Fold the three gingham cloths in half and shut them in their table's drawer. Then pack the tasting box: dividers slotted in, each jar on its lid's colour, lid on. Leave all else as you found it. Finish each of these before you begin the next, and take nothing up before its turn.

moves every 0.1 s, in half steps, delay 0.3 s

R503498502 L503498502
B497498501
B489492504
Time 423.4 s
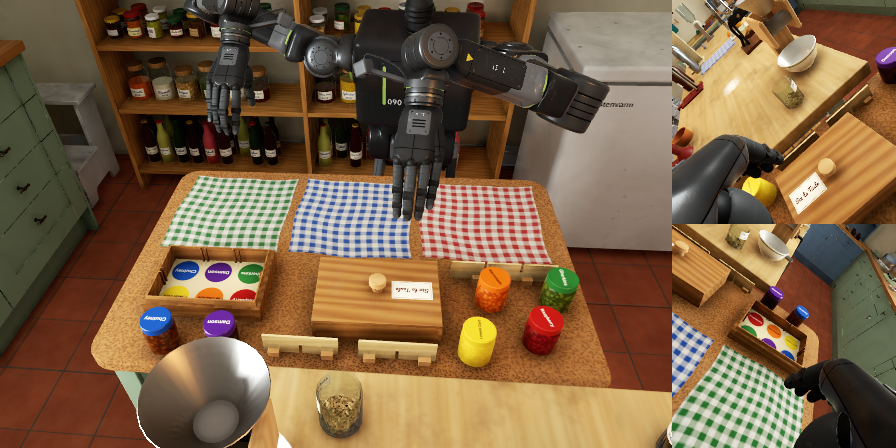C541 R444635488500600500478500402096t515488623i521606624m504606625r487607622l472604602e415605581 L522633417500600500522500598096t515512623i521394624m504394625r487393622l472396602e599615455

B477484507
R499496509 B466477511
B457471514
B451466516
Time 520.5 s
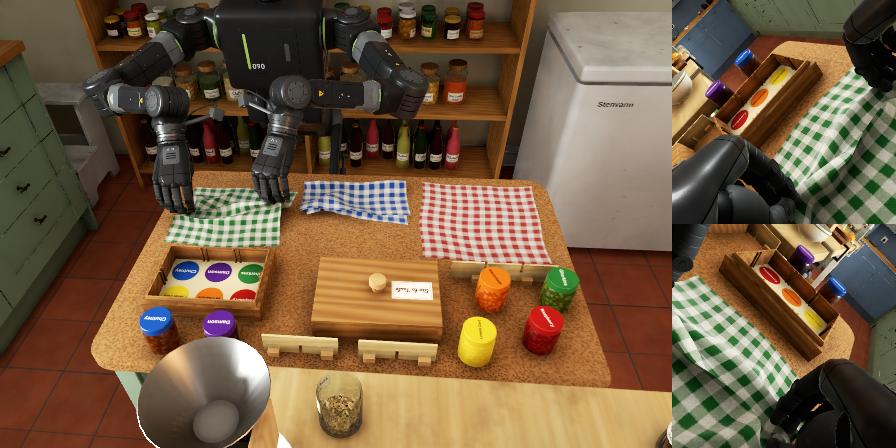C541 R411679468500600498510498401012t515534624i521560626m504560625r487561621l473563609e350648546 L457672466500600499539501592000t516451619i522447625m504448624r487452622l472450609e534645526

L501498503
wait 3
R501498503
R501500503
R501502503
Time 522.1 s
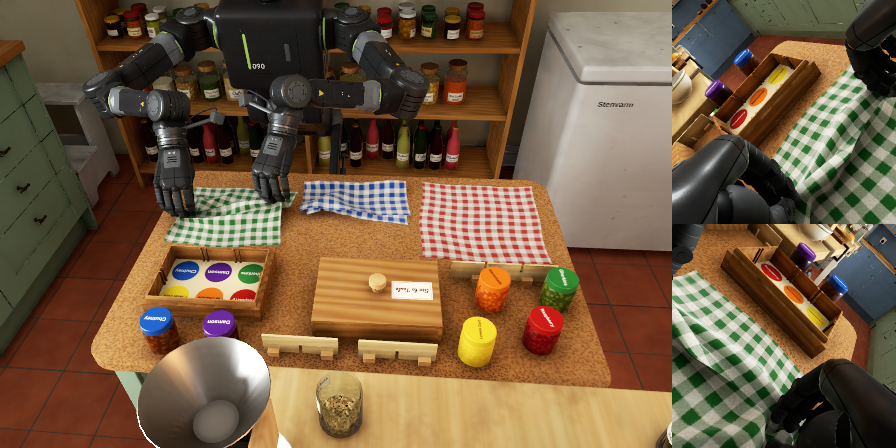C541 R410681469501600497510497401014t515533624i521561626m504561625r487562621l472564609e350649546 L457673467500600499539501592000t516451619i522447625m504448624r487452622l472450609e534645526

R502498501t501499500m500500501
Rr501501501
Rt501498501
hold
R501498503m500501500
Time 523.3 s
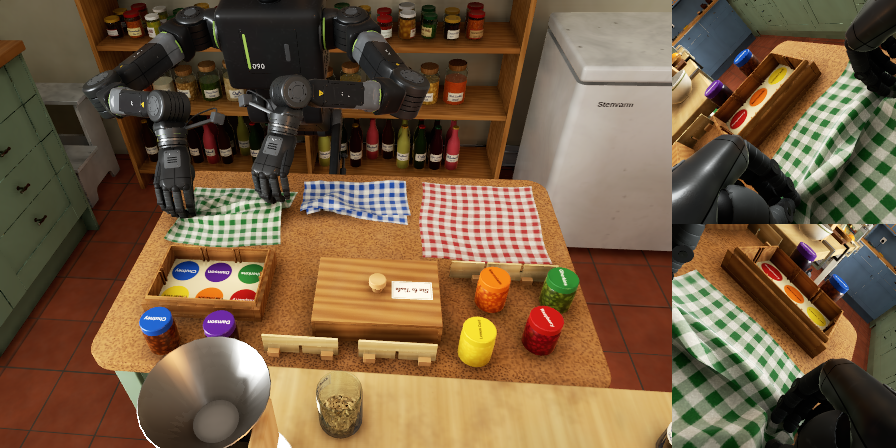C541 R411681469501600497510497401014t515533624i521561626m504562626r488562622l472564609e350649546 L457673467500600499539501592000t516451619i522447625m504448624r487452622l472450609e534645526

R501504506t502492501i500504500m500505500r500505500l500504500
Rt501492501m500505500
R502504508t501489501i500504500m500507500r500506499l500504500
R502504508t501489501m500506500r501505499l500503500
R502504508t501487501i500504500m500507500r501506500l500504500
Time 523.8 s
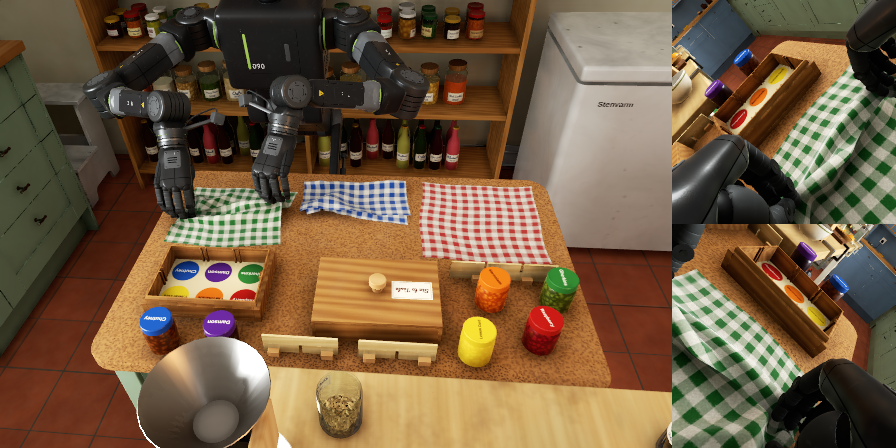C541 R411682469501600497510497401019t515531624i521564625m504565625r487566622l472567609e350650547 L457673467500600499539501592000t516451619i522447625m504448624r487452622l472450609e534645526

R500504507t501488501l500503500
R500504507t501486500i500505500m500507500r500505500l500505500
R500506507t500488500r500504500
R502504508t500487500i500505500m500506500r500506500l500505500
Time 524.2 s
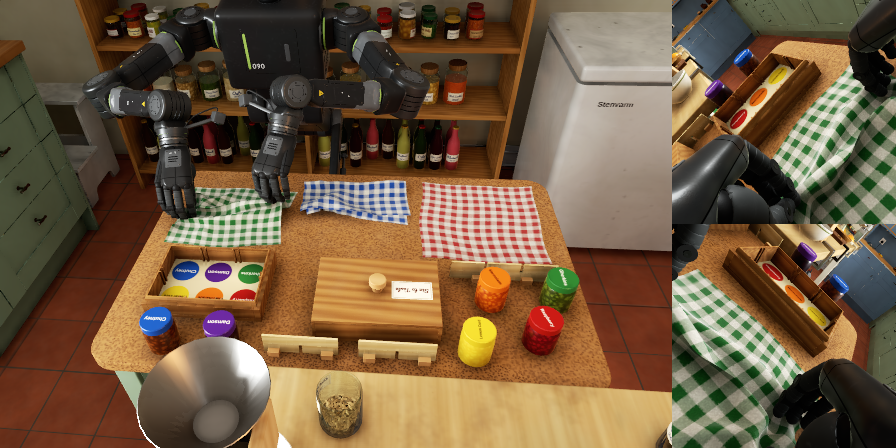C541 R411682470501600497510497401031t516524624i521569625m504571625r488572621l472571609e349650547 L457673467500600499539501592000t516451619i522447625m504448624r487452622l472450609e534645526

R502504508l500503500
R500504507t500488501i500504500m500507501r500505500l500504500
R499504506m500506501r500501500
R497506508t500489500i500504500m500508501r500501500l500504500
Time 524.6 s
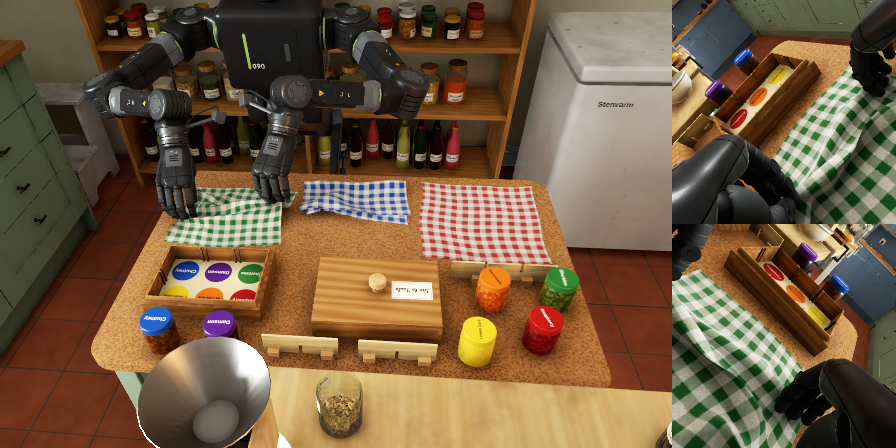C541 R411682470501600497511497401042t516517623i521573626m504575624r488577621l472576609e349650547 L457673467500600499539501592000t516451619i522447625m504448624r487452622l472450609e534645526

R499506509
Rt500489500i500504500m499508501r500502500l500504500
R500504507
R499504509t500487500i500505500m499509500r500504500l501504500
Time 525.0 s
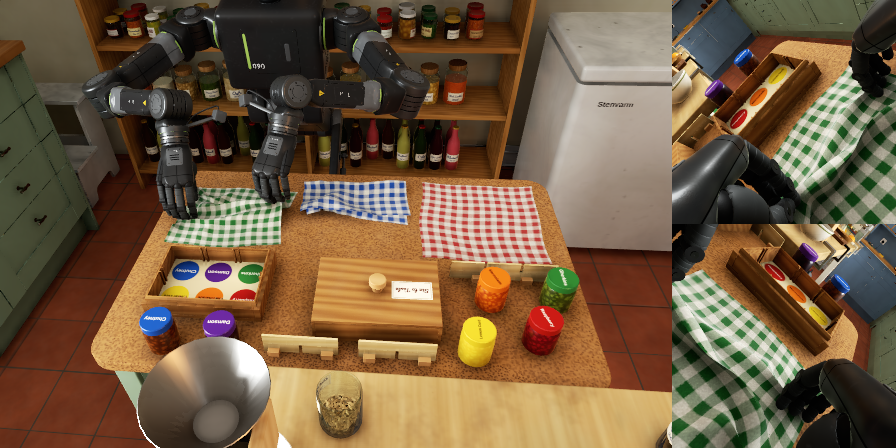C541 R411681471501600497511497401052t516512624i521578626m504581625r488580621l472581609e349650547 L457673467500600499539501592000t516451619i522447625m504448624r487452622l472450609e534645526

Rl500503500
R497504508t500487499i500505500m500510500r500505500l500504500
R497506508
R497506508t500486498i500504500m500510500r500504500l501501500
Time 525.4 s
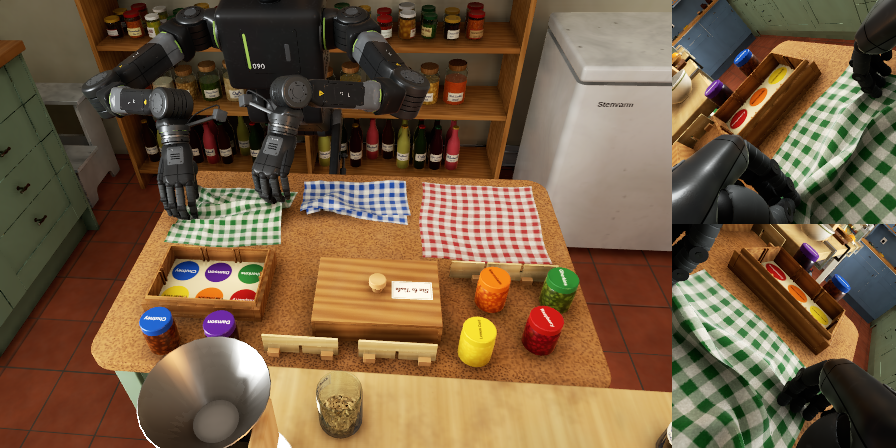C541 R411681472501600497511497401062t515508624i521583626m504586625r488583621l472586609e348650547 L457673467500600499539501592000t516451619i522447625m504448624r487452622l472450609e534645526

R497506508l500502499
R497504508t501487498i500504500m500510500r500504500l500504499
R497504508t501488499
R499504509t501487499i499504500m500509500r500505500l500506498
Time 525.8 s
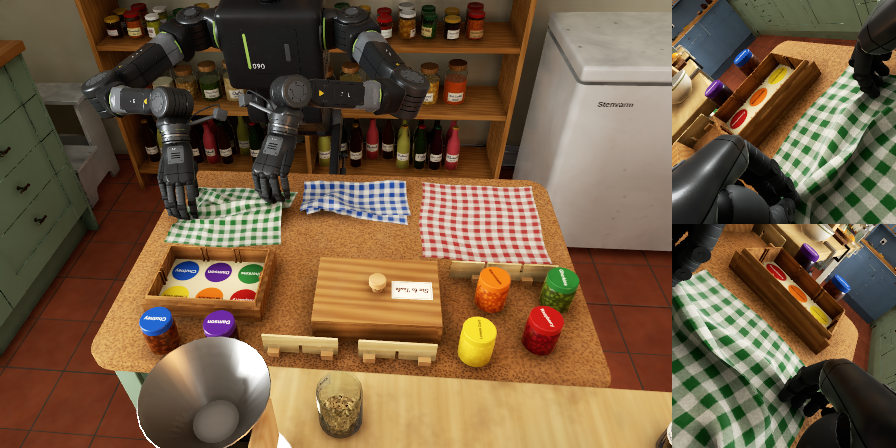C541 R411681473501600497511497401072t515503624i521588626m504591625r488588621l473589609e348650548 L457673467500600499539501592000t516451619i522447625m504448624r487452622l472450609e534645526

hold
R499506506t500496500i500501500m499505500r500501500
Rt500509501i500496500m500497500r500495500l500497501
Rt501522501i500490500m500491500
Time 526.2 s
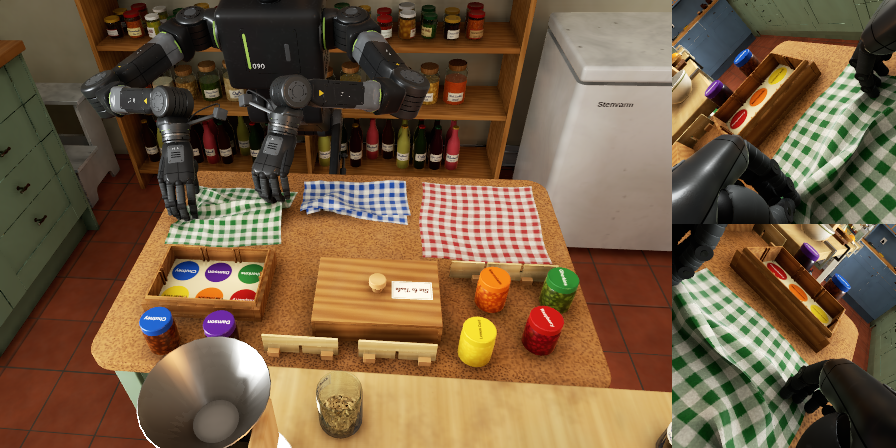C541 R411681474501600497511497401085t515495624i521592626m504597625r488593621l473593608e348650548 L457673467500600499539501592000t516451619i522447625m504448624r487452622l472450609e534645526

R500504504t501533500i500485500m500488500
Rt502533499i500488500m500491500r500498500l500498501
Rt501522498i500492499m500492500r500494500l500494501
Rt500493499i500509500m500499500r500499500l500496501
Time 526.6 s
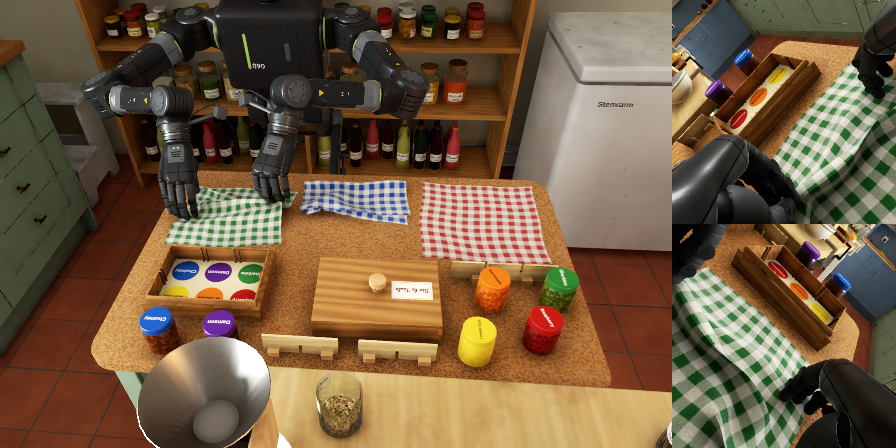C541 R411681474501600498511498401074t515501625i521585626m504593625r488589621l473591609e347650548 L457672467500600499539501592000t516451619i522447625m504448624r487452622l472450609e534645526

Rt500479499i500517500m500507500r500507500l500506498
Rt500475499l500509497
Rt500476498
Rt501482497
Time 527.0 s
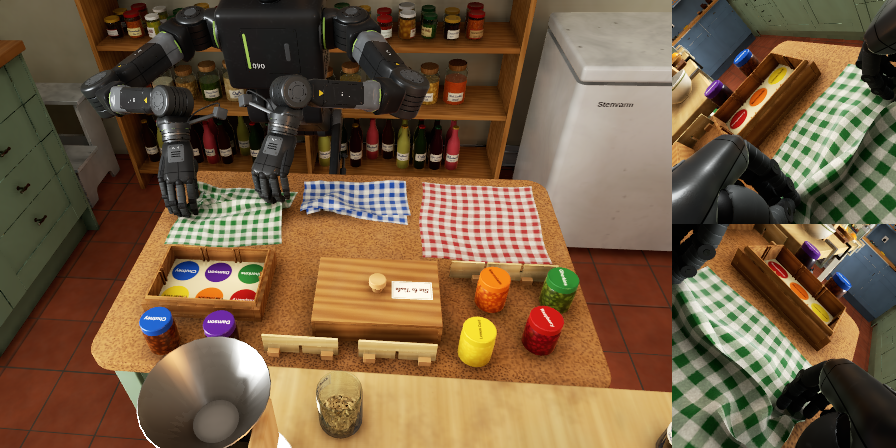C541 R411682474501600498511498401052t515517624i521582626m504586625r488586621l473586610e347650548 L457673467500600499539501592000t516451619i522447625m504448624r487452622l472450609e534645526

Rt501490498
Rt500505501
Rt500510502
Rm500499501
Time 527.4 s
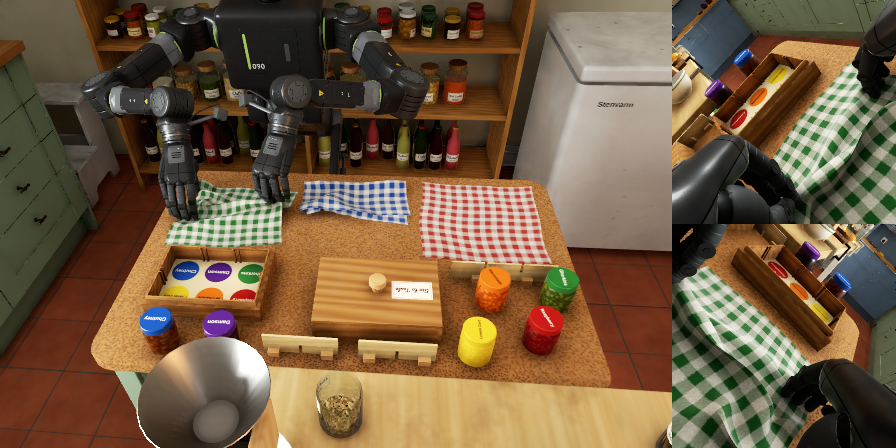C541 R411682474501600497511497401088t515490622i521593625m504594625r488594621l473591608e347650548 L457673467500600499539501592000t516451619i522447625m504448624r487452622l472450609e534645526

R499496502t500507501
R500494500t500506501
R500486500t500505501
R502480501t500502500
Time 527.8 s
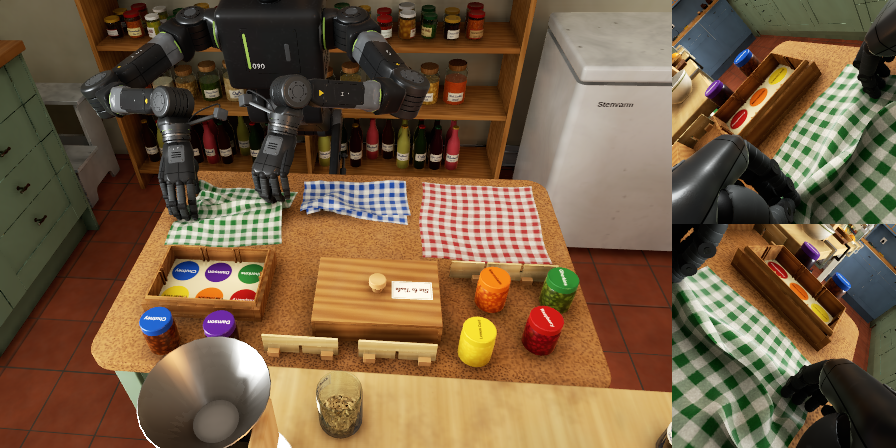C541 R411682474501600497511497401083t515496624i521593625m504594625r488594621l473591608e347650548 L457672467500600499539501592000t516451619i522447625m504448624r487452622l472450609e534645526

R501474503
R501476503r500499500l499500500
R501482503t500505500i500494500m500494500r500493500l499495501
R502488501t500511500i500489500m500489500r500488500l499494501
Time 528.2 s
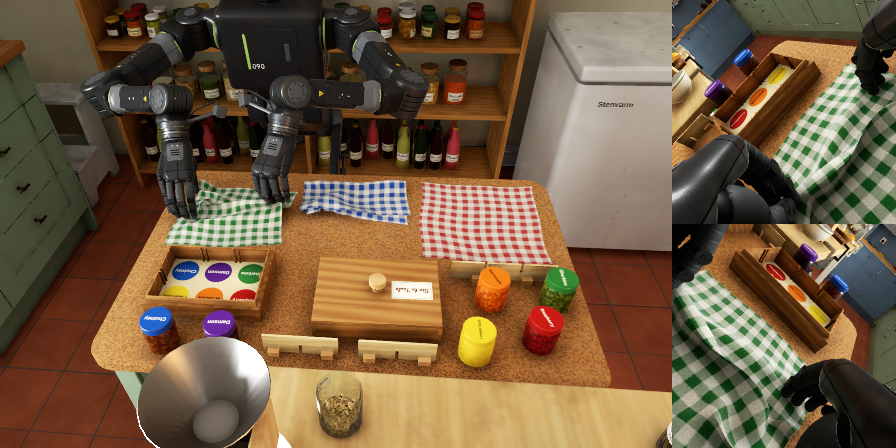C541 R411680474501600497510497401077t515502624i521593625m504593626r488594621l473591608e347650548 L457673467500600499539501592000t516451619i522447625m504448624r487452622l472450609e534645526

R502492504t500513500i500489500m500488499r500487500l499492500
R504494505500498500500t500511500i500489500m500489500r500495500l499495499
R506496509500496500500t500503500i500498500m500499500r500496500l500498498
R509496513500494500500t500512498i500493499m500497499r500495500l500498499
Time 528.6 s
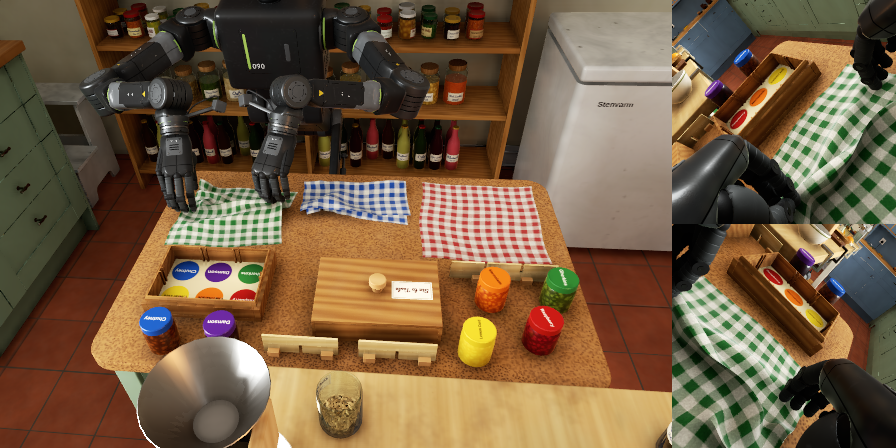C541 R411677474501600497510497401062t515509624i521585626m504585626r488584621l473583611e348648548 L457673467500600499539501592000t516451619i522447625m504448624r487452622l472450609e534645526

R511496516500492500500t500502500i500496500m500495500l500499500
R514496518502492501500t500503500i500495500m500495500r500495500l500496500
R516498519502490501500t500501501i500496500m500496500r500495500l500496500
R518498521502490501500i500495500m500495500r500495500l500496500
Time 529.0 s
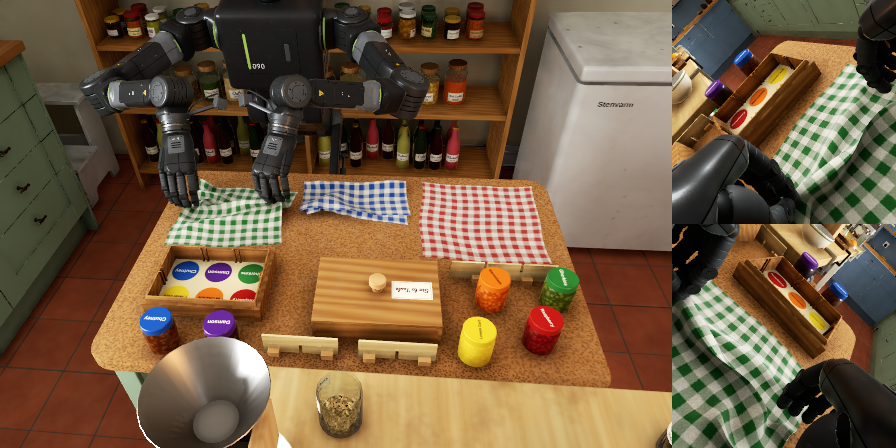C541 R413676476501600498513497401043t515520624i521577625m504579625r488577621l473579609e348648548 L457673467500600499539501592000t516451619i522447625m504448624r487452622l472450609e534645526

R518498521500488500500t500503500i500495500m500495500r500496500l500496500
R517496522500488500500t500504500i500496500m500495500r500496500l500496500
R517496522500488500500t500504500i500496500m500495500r500496500l500495500
R518496521502490501500t500504500i500496500m500496500r500496500l500496500
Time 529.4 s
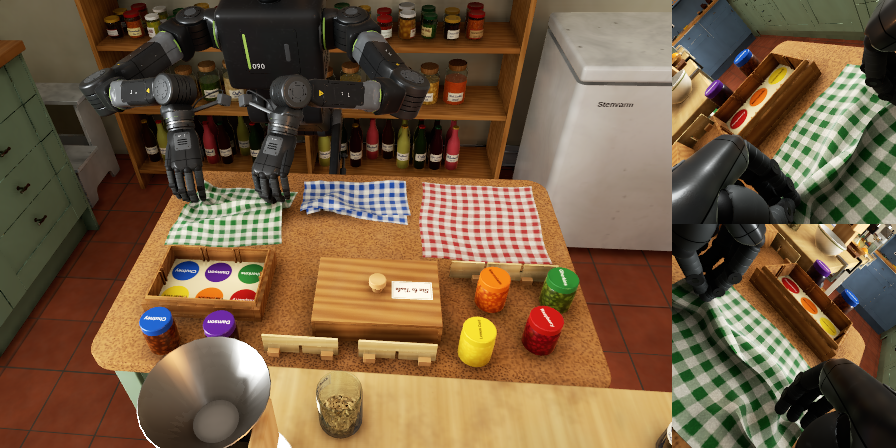C541 R416676479500600498519498402035t516522624i521571625m504572625r488571621l472574609e347648548 L457673467500600499539501592000t516451619i522447625m504448624r487452622l472450609e534645526

R517498518502490501500t499504500i500496500m500496500r500496500l500496500
R515498517502492501500t499504500i500497500m500497500r500497500l500497500
R512498515500492500500t500504500i500496500m500496500r500496500l500496500
R510496514500494500500t500501500i500499500m499500500r500496500l500496500
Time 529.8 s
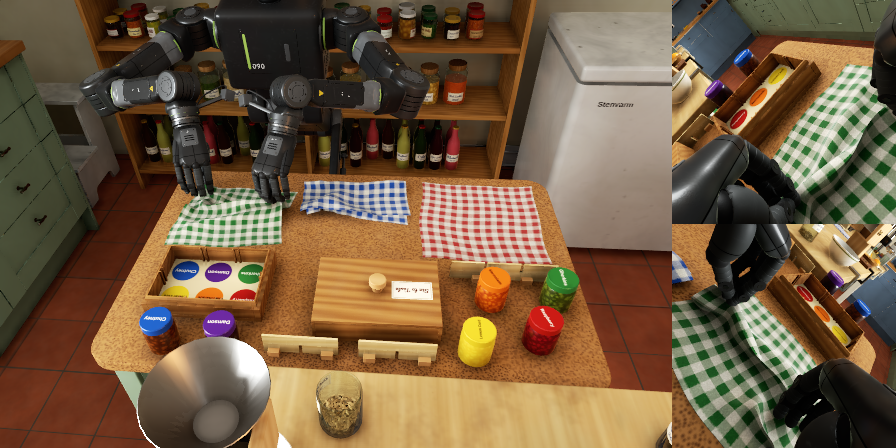C541 R419676483500600499527499404025t516526624i521566625m504566625r488566621l472569609e347649548 L457673467500600499539501592000t516451619i522447625m504448624r487452622l472450609e534645526

R505498510500496500500t501509498i500495499m500498499r500496500l500496500
R505498508t500502500i500497500m500497500r500498500
R502504504t500503500i500496500m500496500r500498500l500497500
R502510501t499501501m500496501r500498500
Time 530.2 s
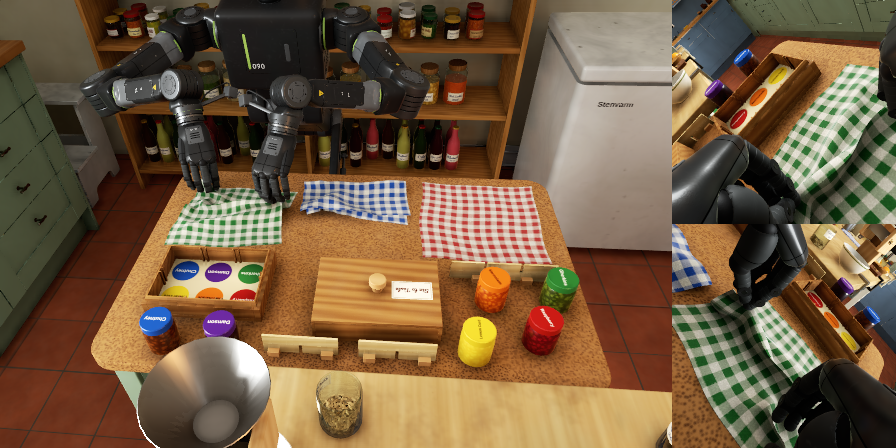C541 R421676485500600499531499405018t515530624i521562625m504563625r488562621l472564609e348649548 L457673467500600499539501592000t516451619i522447625m504448624r487452622l472450609e534645526

R499516502t500502500i500499500m500499500r500498500
R499514502t501508498i500496499m500498499
Rt500502500i500499500m500499500
R501502503t500505499i500498500m500498500r500495500l500495500
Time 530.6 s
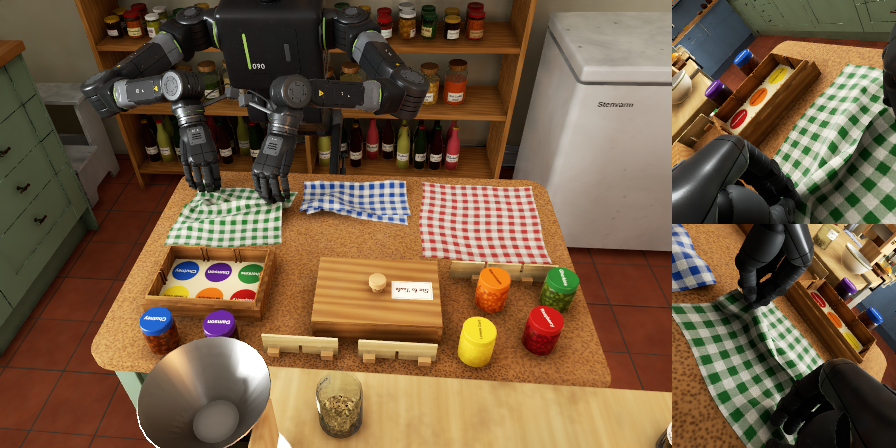C541 R421678485500600499532500405010t515534624i521558625m504559626r488559621l472560609e348649548 L457673467500600499539501592000t516451619i522447625m504448624r487452622l472450609e534645526

Rt501509497i500496498m500497499
Rt501513495i500493497m500495498r500495500l501495500
Rt499495502i500502501m500501501r500503500l501503500
hold
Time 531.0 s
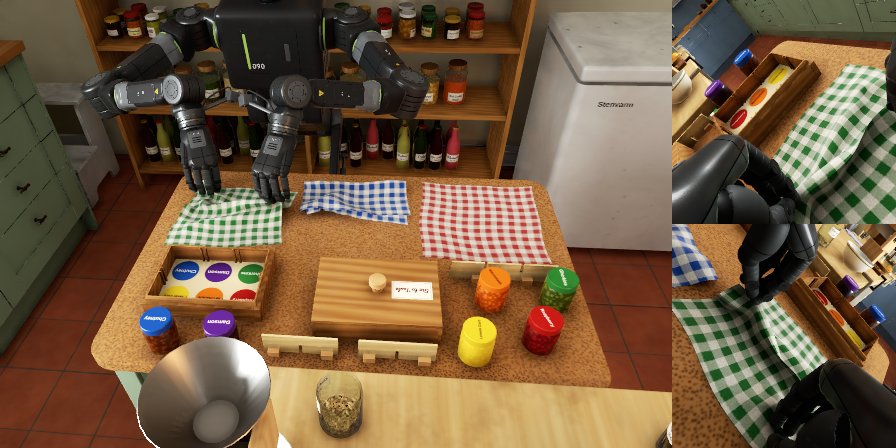C541 R421679486500600499531499405003t515539623i521556625m504557625r488556622l472558610e347650548 L457673467500600499539501592000t516451619i522447625m504448624r487452622l472450609e534645526

Rm500503501
hold
hold
hold
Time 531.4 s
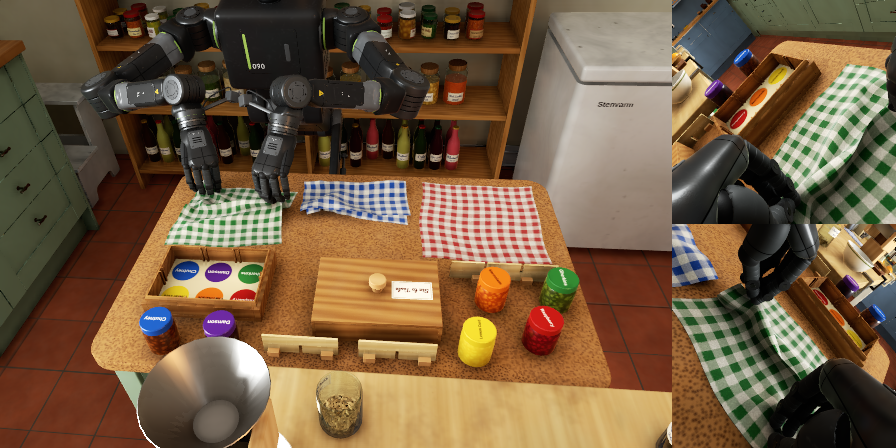C541 R421679486500600499531500405004t515538624i521557625m504557625r488557621l473559610e347651548 L457673467500600499539501592000t516451619i522447625m504448624r487452622l472450609e534645526

R502498501
R505498503
R507500504
R508500505
R507502504
R505500503
R503502502
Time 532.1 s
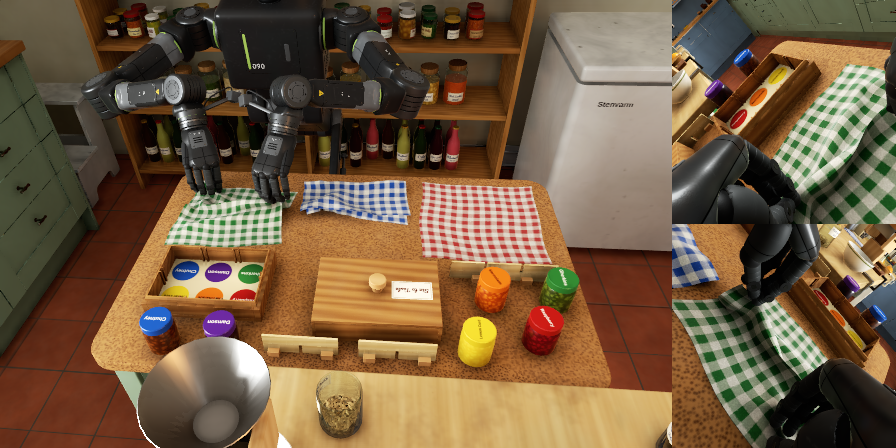C541 R422679486500600499531500405006t515536625i521557625m504557625r488558622l473560610e348651548 L457673467500600499539501592000t516451619i522447625m504448624r487452622l472450609e534645526

R502502501
hold
R499502502
R501504503
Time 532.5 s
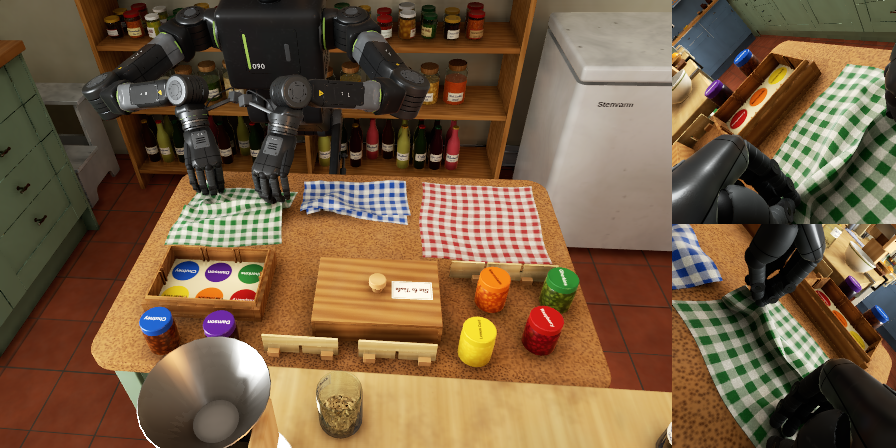C541 R423680486500600499531500405006t515536625i521557625m504557625r488558622l473560610e348651548 L457673467500600499539501592000t516451619i522447625m504448624r487452622l472450609e534645526

R501506503
R501506503e497498501
R501508503
R501498503
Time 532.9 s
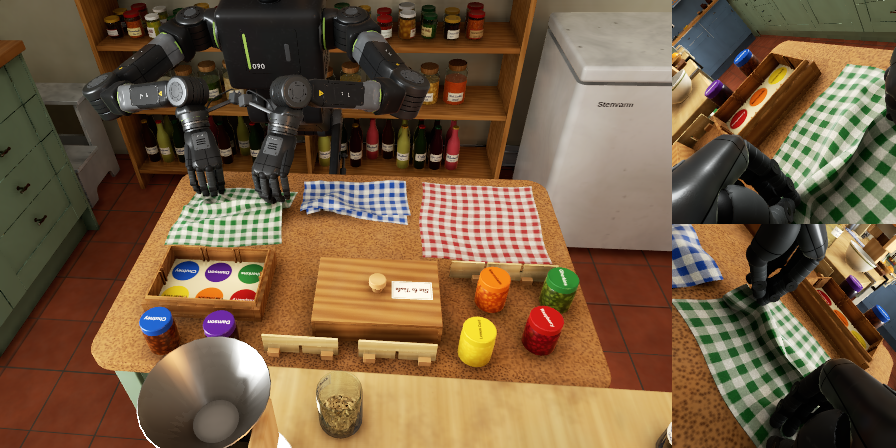C541 R423681486500600499531500405006t515536625i521557625m504557625r488558622l473560610e348652548 L457673467500600499539501592000t516451619i522447625m504448624r487452622l472450609e534645526

Rt501500500
R500498500
hold
hold
